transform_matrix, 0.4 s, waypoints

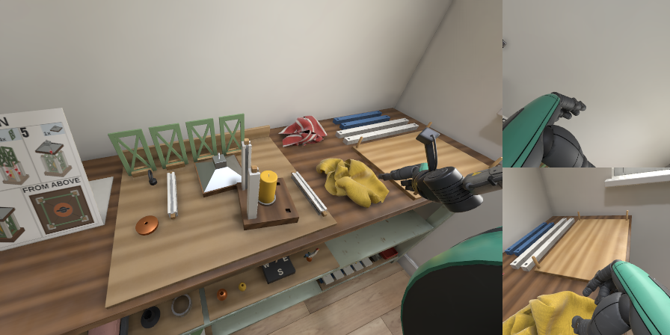R 363 -564 100, 69 1 -72, 0 -100 0, 19, tips 15 23 124, 15 71 125, 6 43 74, -10 40 66, -22 39 59. L 465 288 502, 22 -97 1, -97 -22 -9, 96, tips 15 12 123, 21 -106 124, 4 -106 125, -13 -107 122, -28 -104 102. Base. Head -21 37. Camera 126 -38 486, 68 -28 -67, -36 -93 3
right matrix: 0.723 0.004 0.691 0.363 0.000 -1.000 0.006 -0.564 0.691 -0.004 -0.723 0.100; gripper: 0.019; thumb: 0.015 0.023 0.124; index: 0.015 0.071 0.125; middle: 0.006 0.043 0.074; ring: -0.010 0.040 0.066; little: -0.022 0.039 0.059
left matrix: -0.086 -0.971 0.224 0.465 -0.005 -0.224 -0.975 0.288 0.996 -0.085 0.014 0.502; gripper: 0.096; thumb: 0.015 0.012 0.123; index: 0.021 -0.106 0.124; middle: 0.004 -0.106 0.125; ring: -0.013 -0.107 0.122; little: -0.028 -0.104 0.102
base: 0.000 0.000 0.000
head: -0.367 0.640

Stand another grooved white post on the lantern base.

right matrix: 0.722 0.003 0.691 0.362 0.004 -1.000 0.001 -0.560 0.691 0.002 -0.722 0.104; index: 0.015 0.070 0.125; little: -0.021 0.039 0.060
left matrix: -0.087 -0.971 0.224 0.464 0.000 -0.225 -0.974 0.295 0.996 -0.085 0.020 0.500
base: -0.002 0.082 0.005
head: -0.368 0.639
